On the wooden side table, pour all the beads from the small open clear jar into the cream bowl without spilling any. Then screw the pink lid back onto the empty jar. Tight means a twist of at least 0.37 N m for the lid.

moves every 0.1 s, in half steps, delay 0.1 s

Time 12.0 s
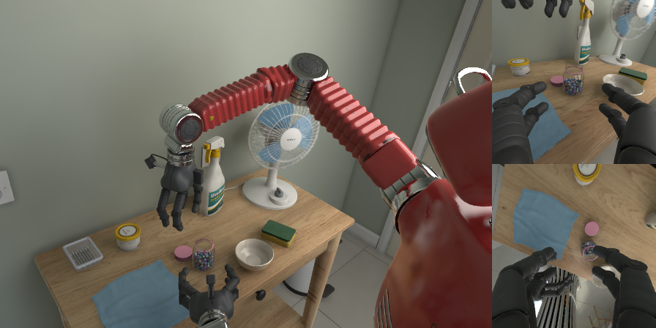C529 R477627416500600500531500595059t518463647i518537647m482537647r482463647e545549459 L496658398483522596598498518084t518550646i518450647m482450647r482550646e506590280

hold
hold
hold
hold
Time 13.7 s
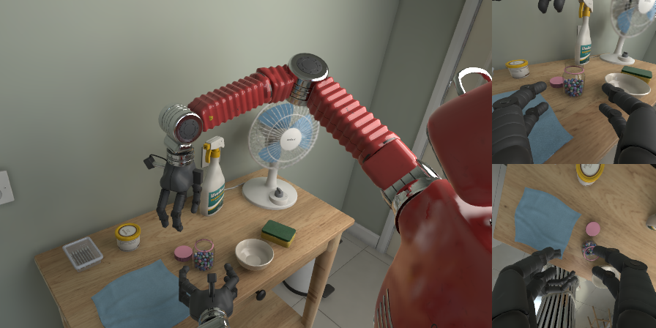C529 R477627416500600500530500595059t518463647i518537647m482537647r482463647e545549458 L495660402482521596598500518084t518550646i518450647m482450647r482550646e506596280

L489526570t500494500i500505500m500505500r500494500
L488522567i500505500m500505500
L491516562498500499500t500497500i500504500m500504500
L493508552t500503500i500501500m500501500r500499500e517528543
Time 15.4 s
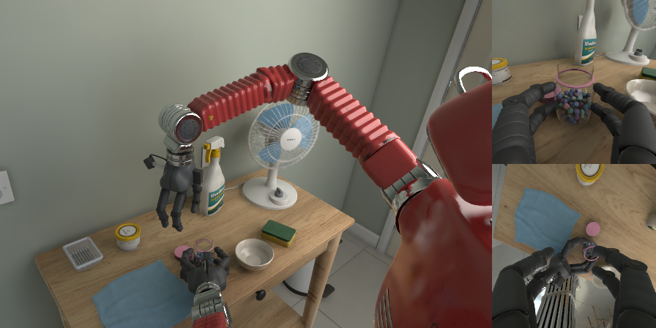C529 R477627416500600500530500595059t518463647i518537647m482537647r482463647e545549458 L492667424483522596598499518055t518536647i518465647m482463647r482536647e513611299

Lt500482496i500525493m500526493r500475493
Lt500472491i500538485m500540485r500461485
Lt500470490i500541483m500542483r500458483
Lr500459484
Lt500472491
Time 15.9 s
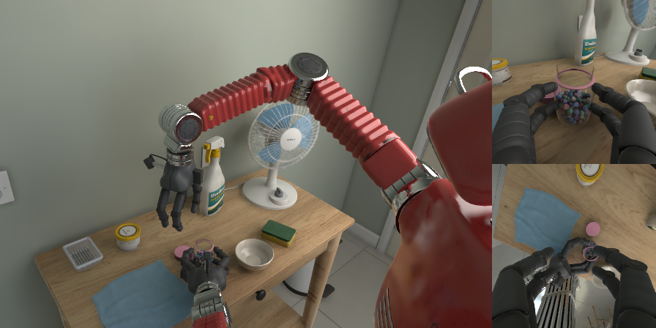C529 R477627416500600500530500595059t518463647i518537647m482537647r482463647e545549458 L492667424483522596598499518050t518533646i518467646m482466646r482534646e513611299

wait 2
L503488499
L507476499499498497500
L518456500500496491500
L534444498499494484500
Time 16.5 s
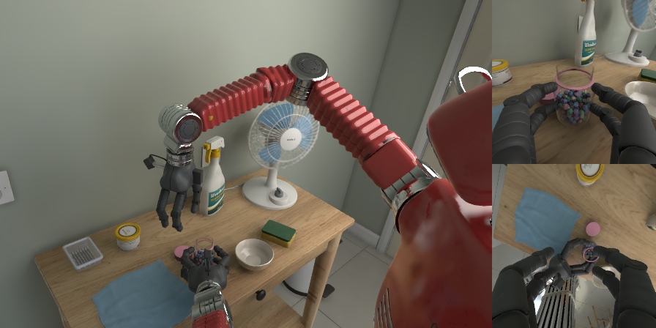C529 R477627416500600500530500595059t518463647i518537647m482537647r482463647e545549458 L492665424482522596598499518050t519533646i518467646m482466646r482533646e512609298

L549438499499490475500
L562444500497488470500t500470490i500542483m500543483r500458483
L570452502496490467500
L572460503494492466500
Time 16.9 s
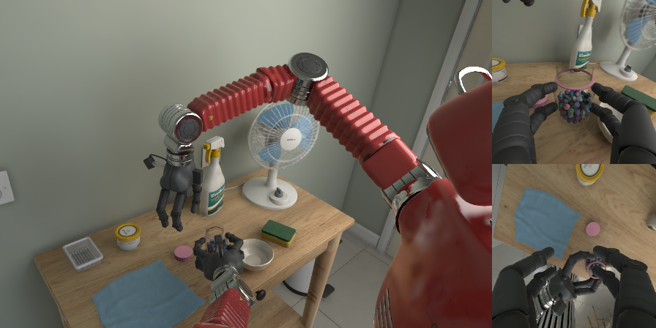C529 R477627416500600500530500595059t518463647i518537647m482537647r482463647e545549458 L501654424480527594595482525050t519533646i518467646m482466646r482533646e509593300

L571468505494492466500
L573474506495494464500
L567480508495494464500
L563482508495496464500
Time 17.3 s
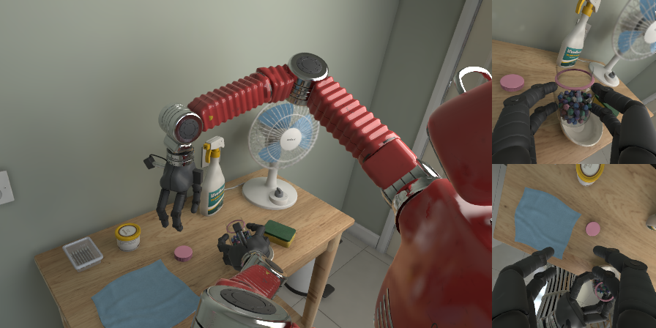C529 R477627416500600500530500595059t518463647i518537647m482537647r482463647e544549458 L517648425483536592586460532050t519533646i518467646m482466646r482533646e510580305

L563488508495496464500
L558492508494496466500
L554496508494498466500
L551498509495498464500
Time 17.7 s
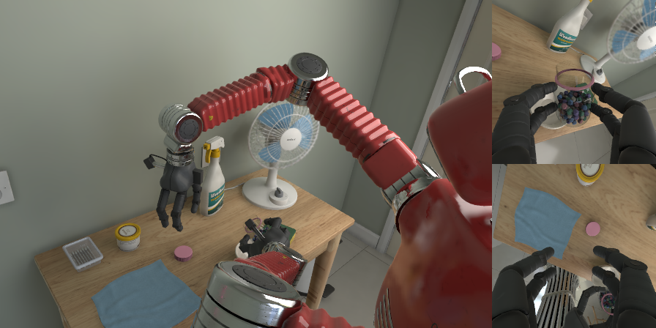C529 R477627416500600500530500595059t518463647i518537647m482537647r482463647e544549458 L530646426490543590572441537050t519533646i518467646m482466646r482533646e512576309

L546502506497498465500
L543506507495498464500
L539508507494498466500
L537510506494500466500
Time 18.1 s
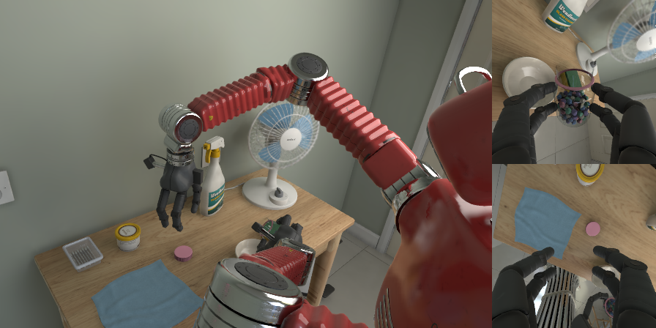C529 R477627416500600500530500595059t518463647i518537647m482537647r482463647e544549458 L540647428500548588553425540050t519533646i518467646m482466646r482533646e513577310

L531512506496500467500
L524512505497500470500
L518510504498500477500
L513506502498500486500
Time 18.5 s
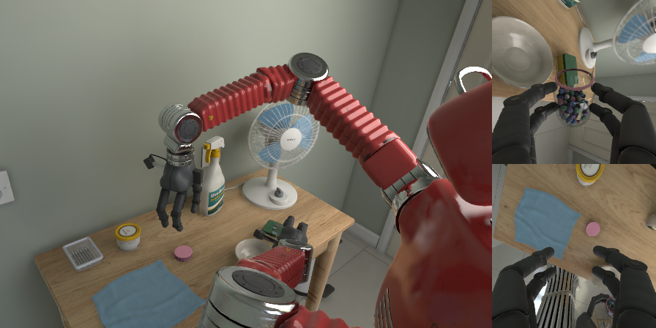C529 R477627416500600500530500595059t518463647i518537647m482537647r482463647e545549458 L547650429512550586533416544050t519533646i518467646m482466646r482533646e513582311

L506502501499498493500
L504498500
hold
hold
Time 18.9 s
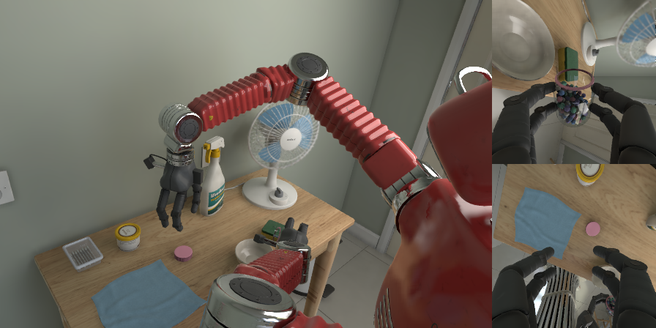C529 R477627416500600500530500595059t518463647i518537647m482537647r482463647e545549458 L549652429515549586526414545050t519533646i518467646m482466646r482533646e513584311

hold
hold
hold
hold
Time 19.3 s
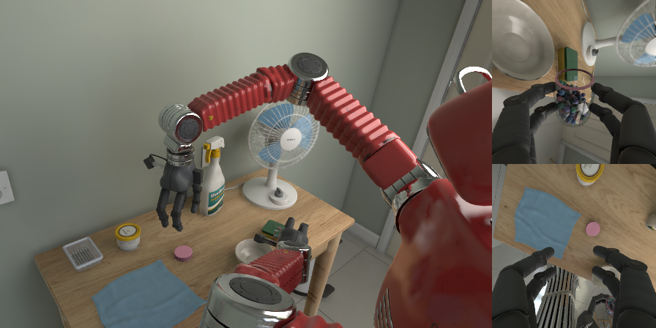C529 R477627416500600500530500595059t518463647i518537647m482537647r482463647e545549458 L549651429515549586527415545050t519533646i518467646m482466646r482533646e513584311

hold
hold
L500498500500500496500
L498498499499500488500
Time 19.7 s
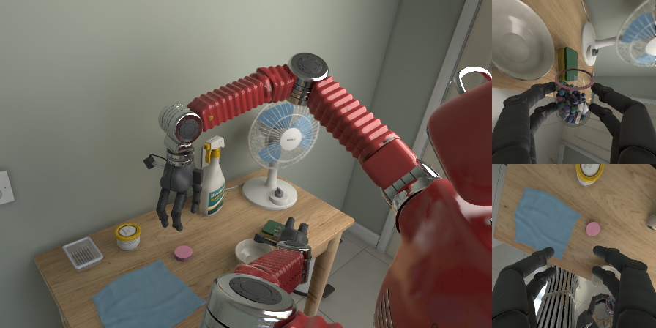C529 R477627416500600500530500595059t518463647i518537647m482537647r482463647e545549458 L549651429515549586527415545050t519533646i518467646m482466646r482533646e513584311

L496498500500500478500
L493498501501502470500
L491498500499500464500
L489496499499500464500
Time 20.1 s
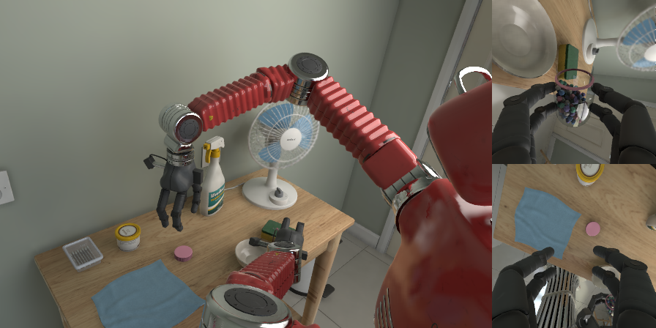C529 R477627416500600500530500595059t518463647i518537647m482537647r482463647e545549458 L548652429521547586516412545050t519533646i518467646m482466646r482533646e512588309

L491498500499500464500
L488502501499500464500
L488504501498500466500
L489504499498500471500
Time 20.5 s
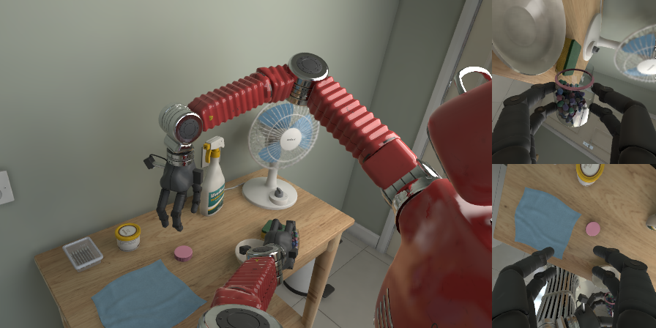C529 R477627416500600500530500595059t518463647i518537647m482537647r482463647e545549458 L546652430535539585489412545050t519533646i518467646m482466646r482533646e511593307

L491502500499500473500
L491500500500500476500
L493498501500500478500
L493496501499500479500
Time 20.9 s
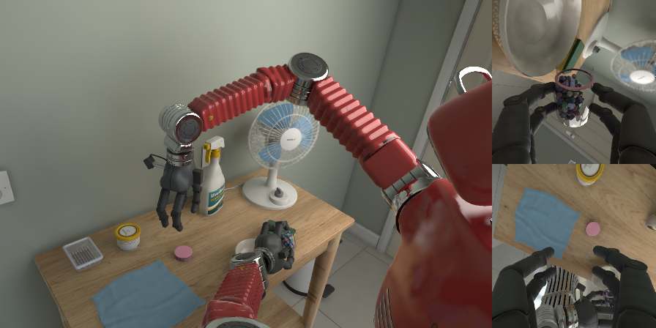C529 R477627416500600500530500595059t518463647i518537647m482537647r482463647e545549458 L543653430542532585471416546050t519533646i518467646m482466646r482533646e512598306

L493494501500500478500e502506505
L491494500500498478500
L489494499500498478500
L491494500500500478500
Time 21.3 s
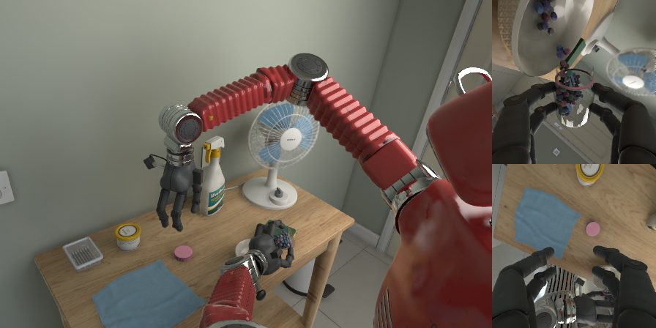C529 R477627416500600500530500595059t518463647i518537647m482537647r482463647e545549458 L542652430546526585459422546050t519533646i518467646m482466646r482533646e512600307

L491494500499500479500
L490494502500500478500
L488494501500500478500
L488494501500500478500
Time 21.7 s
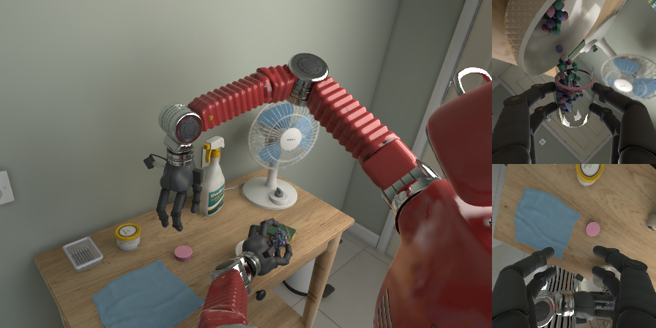C529 R477627416500600500530500595059t518463647i518537647m482537647r482463647e545549458 L539651430550517585445431547050t519533646i518467646m482466646r482533646e513602307

L488494501500498478500
L488496501499498479500
L487496500499500479500
L487496500500500478500
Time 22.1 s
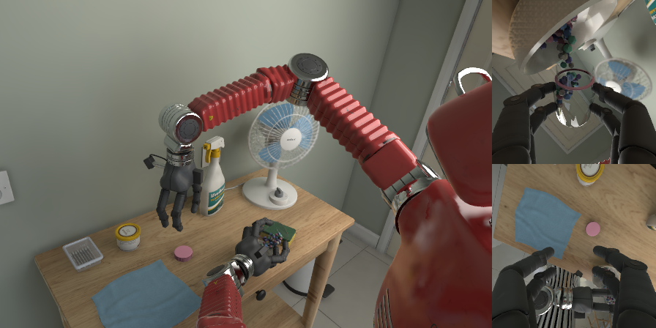C529 R477627416500600500530500595059t518463647i518537647m482537647r482463647e545549458 L536650430552510585434442547050t519533646i518467646m482466646r482533646e514606308

L488496501500498478500
L489496499499498479500
L491496500498500486500
L496498500500500491500
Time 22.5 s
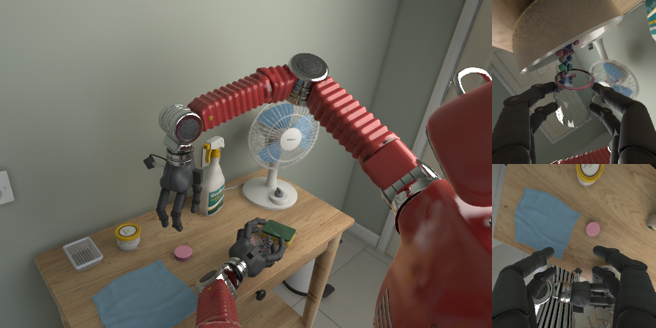C529 R477627416500600500530500595059t518463647i518537647m482537647r482463647e545549458 L533650431552502585425454547050t519533646i518467646m482466646r482533646e515609309

hold
L500496500
L500496500
hold
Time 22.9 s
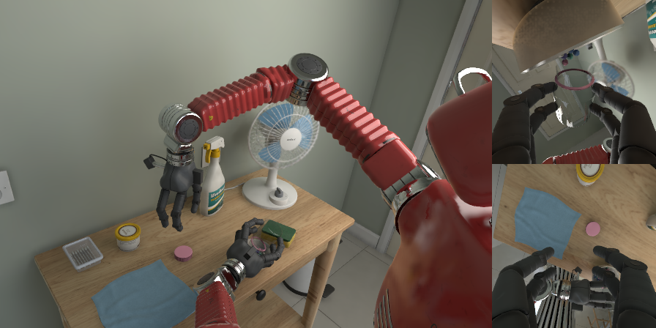C529 R477627416500600500530500595059t518463647i518537647m482537647r482463647e545549458 L532650431552500585423457547050t519533646i518467646m482466646r482533646e516610310

hold
hold
hold
hold
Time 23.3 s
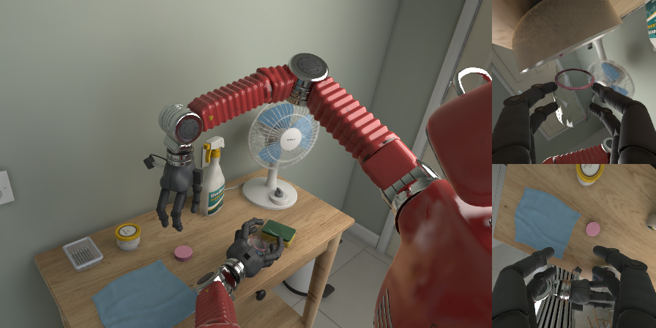C529 R477627416500600500530500595059t518463647i518537647m482537647r482463647e545549458 L532650431552500585423457547050t519533646i518467646m482466646r482533646e516610310

hold
hold
L501496498500500509500
L499494497500502518500
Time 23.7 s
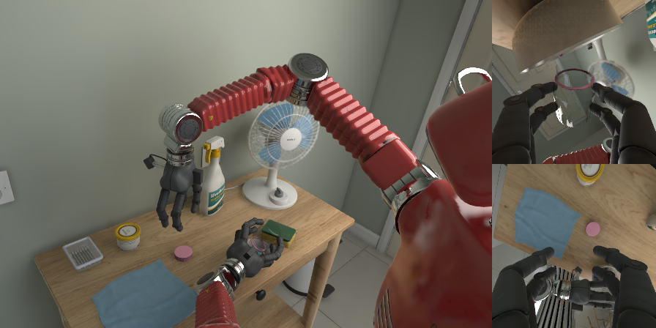C529 R477627416500600500530500595059t518463647i518537647m482537647r482463647e545549458 L532650431552500585423457547050t519533646i518467646m482466646r482533646e516610310

L495490496501502531500
L492488494502502547500
L489486490503502555500
L491488491504502557500
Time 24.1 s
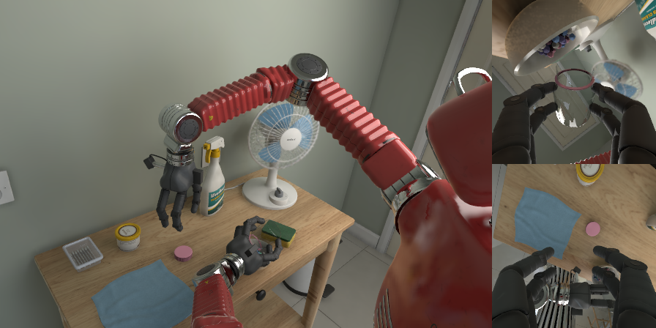C529 R477627416500600500530500595059t518463647i518537647m482537647r482463647e545549458 L531649430552511585435440547050t519533646i518467646m482466646r482533646e514604308

L491488491503504559500
R502498501 L490488489503504559500e490442489
R501500503 L488488488503504559500e492442489
R497504505501500498500 L488492488504504557500e493454486
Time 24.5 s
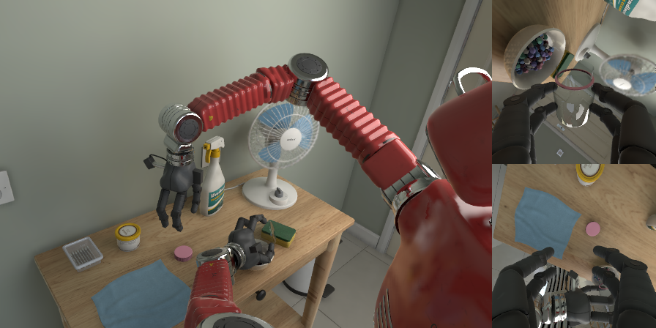C529 R477627416500600500530500595059t518463647i518537647m482537647r482463647e545549458 L528647428544530584468417546050t519533646i518467646m482466646r482533646e511592305

R494512513500500496500 L486494487504504557500e494462484
R490520517501498494500 L487494485506504558500e495462482
R491530524500496491500 L487494485506504558500
R490538531499494488500 L485496484506504558500
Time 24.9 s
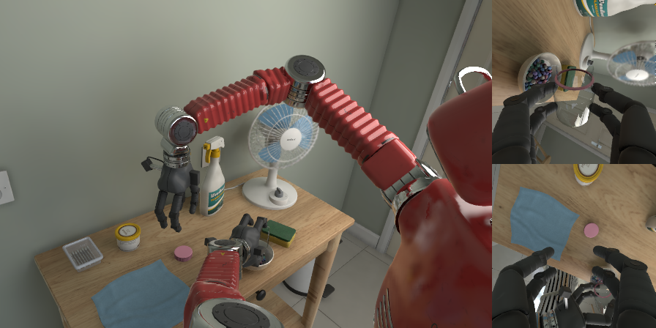C529 R475630418503600500530499596059t518463647i518537647m482537647r482463647e543551458 L525647425531544585508410543050t519533646i518467646m482466646r482533646e509583302

R493544534499488488500 L484498483506504558500
R497546534498480490500 L484500482507504556500
R503544535498472495500 L483502481507506556500
R507542532497466496500 L481506480507504556500
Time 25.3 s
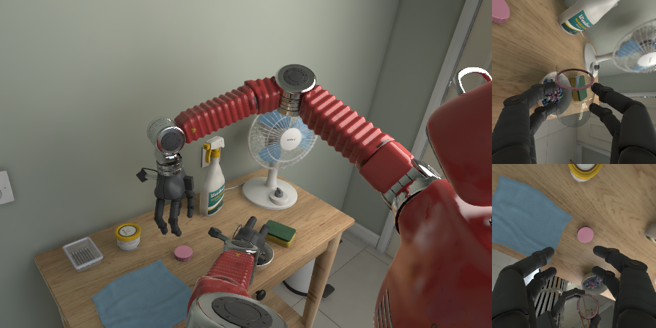C529 R474640425512599500520498598059t518463647i518537647m482537647r482463647e539557457 L520647421513549586547421538050t519533646i518467646m482466646r482533646e509578298

R511540527496460500500 L481510480507504559500
R512534521495458502500 L479512479510504558500
R512528517496456505500 L477516478510504558500
R510526511497454507500e512504512 L474522475510504558500
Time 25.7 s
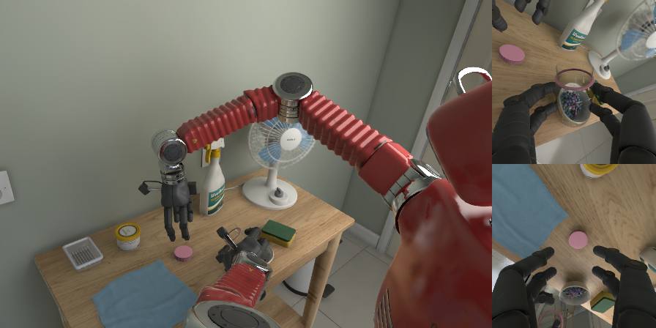C529 R475649431513599500492501600059t518463647i518537647m482537647r482463647e540562460 L515649417495545589577445532050t519533646i518467646m482466646r482533646e508579296

R509524509496452509500e512502512 L474530476513502557500e495560478
R506520505496454509500e512504512 L474540476514500555500e498576477
R504518502498456510500e508496506 L474546481512500550500
R504518502498458510500e504494502 L478550485510500540500
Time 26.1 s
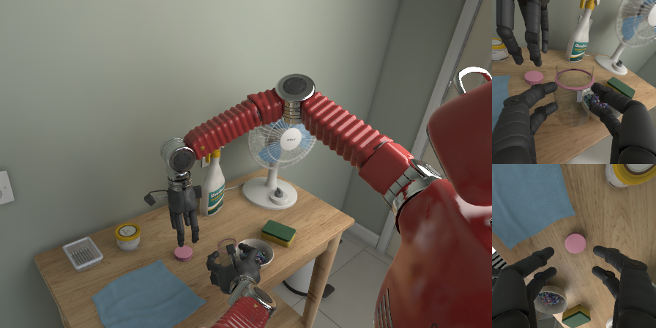C529 R477655433507600501459502591059t518463647i518537647m482537647r482463647e542563463 L509656412480532593594480527050t519533646i518467646m482466646r482533646e507590291

R503514499498464508500e506500505 L489546490508498526500
R501510498499472506500 L495536496505498513500
R500506500498480504500 L498524499
R500502500499488502500 L500512500499500502500
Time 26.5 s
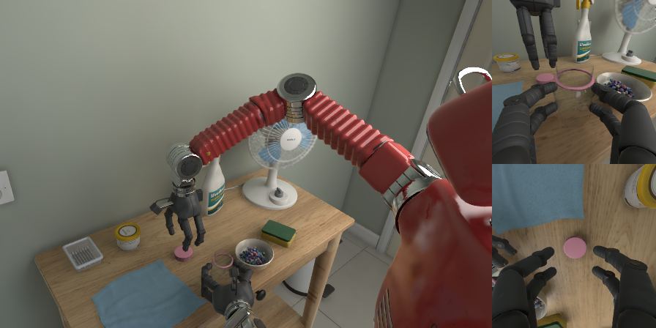C529 R477658433501600501435500576059t518463647i518537647m482537647r482463647e543563464 L505666410473521594596499527050t519533646i518467646m482466646r482533646e509603290

L503504499
hold
hold
hold
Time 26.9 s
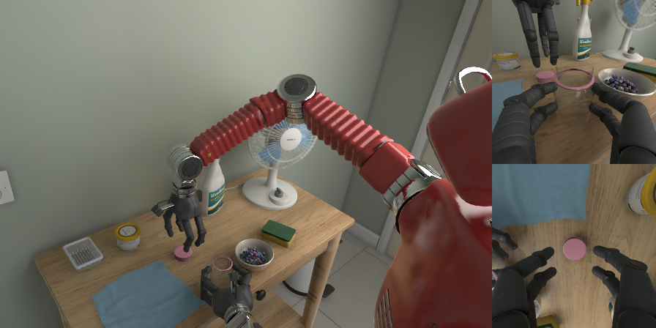C529 R476659433500600500431500573059t518463647i518537647m482537647r482463647e543563464 L505667410473521594596500527050t519533646i518467646m482466646r482533646e509605290

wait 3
R502506501
R502516501t500502500i500498500m500498500r500502500
R502532501t500505500i500495500m500495500r500505500
R502542501t500501500i500499500m500499500r500501500e483514490
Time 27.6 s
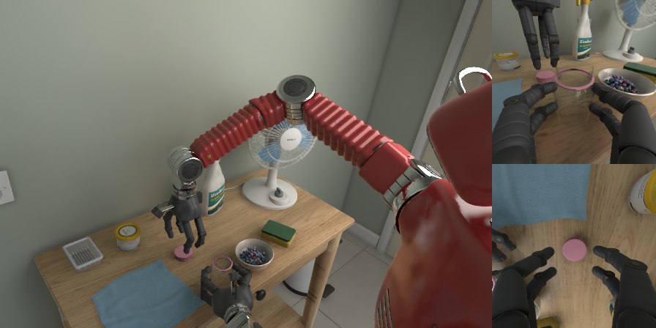C529 R477660433500600500432500573059t518463647i518537647m482537647r482463647e543564464 L505667410473521594596500527050t519533646i518467646m482466646r482533646e509605290

R502544501t500508499i500488498m500488498r500512498e483504485
R502536501t500501500i500498500m500498500r500502500
R502522501t500507499i500491498m500491498r500509498
R501512503t500499501i500503501m500503501r500497501
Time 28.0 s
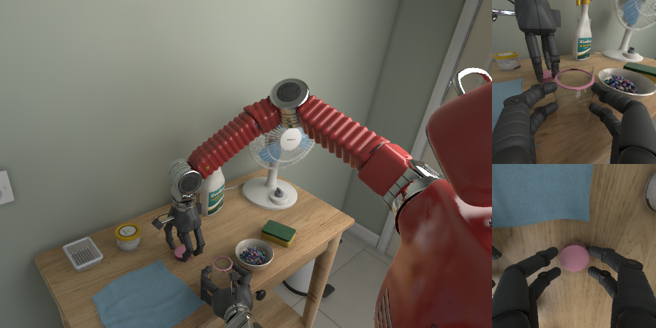C529 R476670433500600500431500573044t518469646i518529646m482529646r482471646e539566461 L505667410473521594596500527050t519533646i518467646m482466646r482533646e509605290

hold
hold
R503496499t500502500i500498500m500498500r500502500
Rt500506500i500495500m500495500r500505500
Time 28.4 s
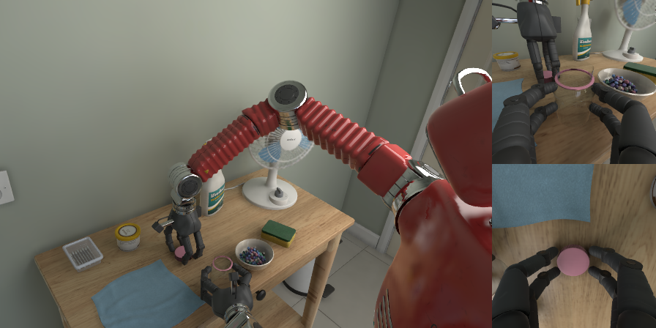C529 R476672434500600500432500573047t518469647i518531647m482531647r482469647e539567461 L505667410473521594596500527050t519533646i518467646m482466646r482533646e509605290

Ri500495500m500495500r500505500
Rt500506500i500495500m500495500r500505500
Rt500506500i500495500m500495500r500505500
Rt500501500i500499500m500499500r500505500
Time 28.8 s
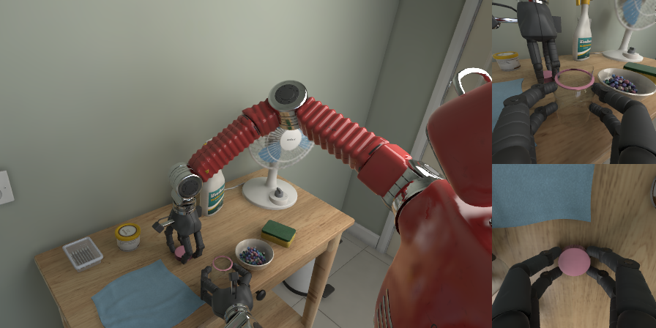C529 R477672433500600500432500573037t518474647i518527647m482527647r482474647e539567461 L505667410473521594596500527050t519533646i518467646m482466646r482533646e509605290

Rt500507498i500492498m500492498r500508498
Rt500518493i500475491m500475491r500523491
Rt500528488i500462482m500462482r500535483
Rt500522491i500469487m500470487r500528488
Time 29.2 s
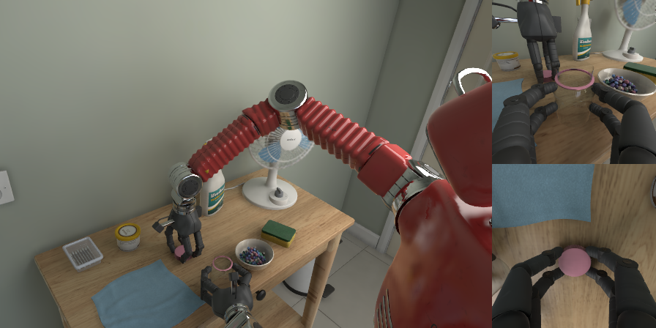C529 R477672433500600500432500573031t519477646i518525646m482524646r482478646e539567461 L505667410473521594596500527050t519533646i518467646m482466646r482533646e509605290

Rm500471488
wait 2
R502488501499498502500
R504476500499494502500
R511454496500482500500
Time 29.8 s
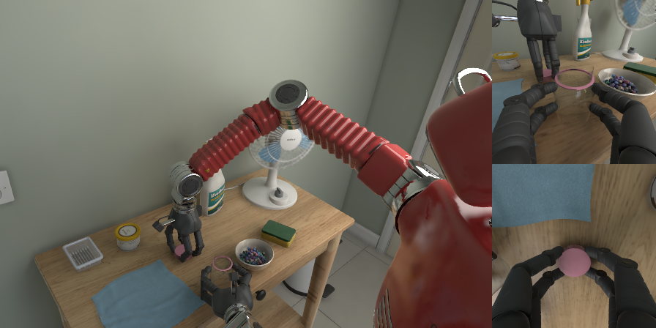C529 R477671434499600500431500572030t519478646i518524646m482523646r482478646e539567461 L505667410473521594596500527050t519533646i518467646m482466646r482533646e509605290

R519438489501470498500
R529424481500456500500
R540424472500446500500
R547430461500442500500t499522491i500469487m500470487r500529488
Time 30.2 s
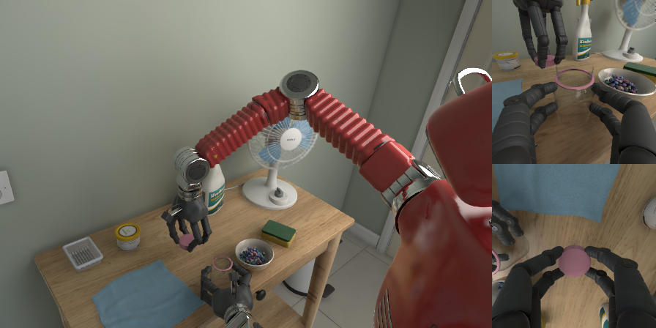C529 R481658431499600500415499552030t519478646i518524646m482523646r482478646e545561464 L505667410473521594596500527050t519533646i518467646m482466646r482533646e509605290

R554440451500440500500t499525489i501465484m501466484r501533485
R561454442500438500500t499527487i501461481m501462481r501536482
R562466443501440498500t499529486i501460479m501461480r501538480e518490509
R563478446499442497500i501460479
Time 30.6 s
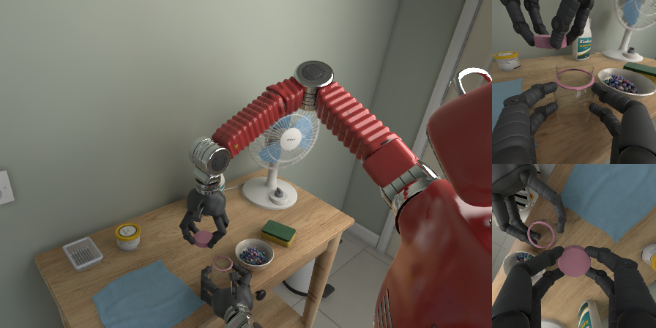C529 R493647420499600500400499509030t519478646i518524646m482523646r482478646e552555467 L505667410473521594596500527050t519533646i518467646m482466646r482533646e509605290

R558488452499448497500t499528487m501461480
R545494466500462500500t499525488i501463482m501464482r501534483
R530496479500476500500t499520492i501471488m501471488r501526489
R516498490498488499500i501470488m501471488r501527489
